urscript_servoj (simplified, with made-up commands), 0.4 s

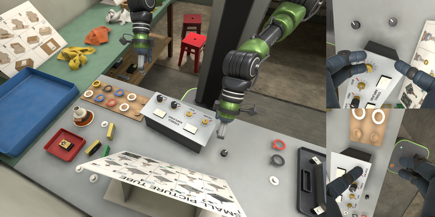R joints 1 -16 112 20 -61 150, 432 -190 227, 0 0 -100, -91 -43 0, 60, tips 0 -39 138, 12 38 139, -12 37 139. L joints -12 -4 91 -21 -53 -145, 495 172 159, -3 -2 -100, 96 27 -3, 43, tips 0 31 129, 12 -30 131, -12 -29 130. Torso joints 834. Base. Camera 852 185 703, -48 -34 -81, -54 84 -4
right: servoj([0.0216, -0.2740, 1.9619, 0.3415, -1.0575, 2.6101])
right: rq_move(134)
right: set_thumb([0.000, -0.039, 0.138])
right: set_index([0.012, 0.038, 0.139])
right: set_middle([-0.012, 0.037, 0.139])
left: servoj([-0.2027, -0.0674, 1.5873, -0.3631, -0.9320, -2.5333])
left: rq_move(167)
left: set_thumb([0.000, 0.031, 0.129])
left: set_index([0.012, -0.030, 0.131])
left: set_middle([-0.012, -0.029, 0.130])
set_torso([0.834])
set_base([0.000, 0.000, 0.0000])

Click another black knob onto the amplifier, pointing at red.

right: set_middle([-0.012, 0.038, 0.139])
left: servoj([-0.0692, 0.0157, 1.3575, -0.4806, -0.8760, -2.3001])
left: rq_move(166)
left: set_index([0.012, -0.030, 0.130])
left: set_middle([-0.012, -0.030, 0.131])
